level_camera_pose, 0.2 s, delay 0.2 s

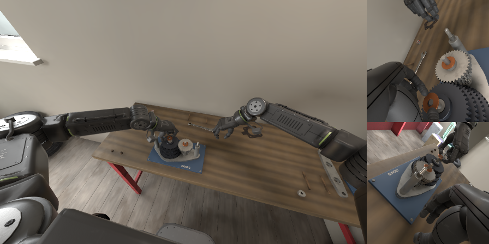R 179 478 363, 0 100 0, -99 0 12, 22, tips 12 22 105, 20 57 106, 5 57 105, -8 34 55, -18 32 50. L -65 488 361, 0 100 0, -86 0 -51, 12, tips 14 -21 91, 14 -55 92, 5 -38 54, -8 -36 48, -18 -35 44. Base. Camera 1426, 0 72 69, 100 0 0
R545620341500600500401500512022t500500500i500500500m500500500r500500500l500500500 L484622340500600500414500449012t500500500i500500500m500500500r500500500l500500500 B500500500

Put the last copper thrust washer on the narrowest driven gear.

Rr500500501 L484623340500600500414500449000t500497499i501506497l501501501
